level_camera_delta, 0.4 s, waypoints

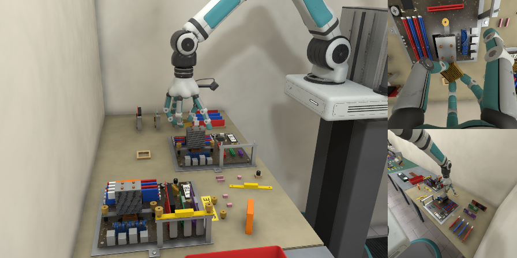R -29 396 1044, -1 100 -1, -75 -1 -66, 36, tips 0 -26 146, 91 -30 144, 16 21 146, -15 21 146, -96 -31 143. Base. Camera 1332, 0 38 93, 100 -1 0

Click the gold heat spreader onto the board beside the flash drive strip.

R581502580500536499485t500510495i498500500m498492497r503492497l500500500 B500500500
